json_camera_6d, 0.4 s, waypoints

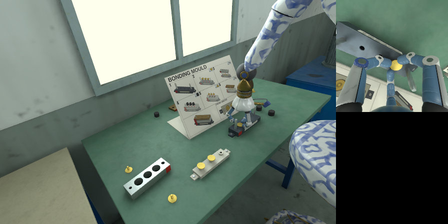R 341 56 841, 13 85 52, -79 40 -46, 20, tips 0 -10 132, 20 10 133, -21 8 131. Base. Camera 1375, -12 -85 -52
{"arm": {"position": [0.341, 0.056, 0.841], "rotation": [0.593, 0.349, -0.725, -0.794, 0.402, -0.455], "gripper": 0.020, "thumb": [0.000, -0.010, 0.132], "index": [0.020, 0.010, 0.133], "middle": [-0.021, 0.008, 0.131]}, "base": [0.000, 0.000, 0.000]}

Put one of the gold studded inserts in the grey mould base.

{"arm": {"position": [0.341, 0.057, 0.841], "rotation": [0.593, 0.348, -0.726, -0.794, 0.402, -0.456], "gripper": 0.019, "thumb": [0.000, -0.010, 0.133], "index": [0.020, 0.010, 0.133], "middle": [-0.022, 0.008, 0.131]}, "base": [0.000, 0.000, 0.000]}
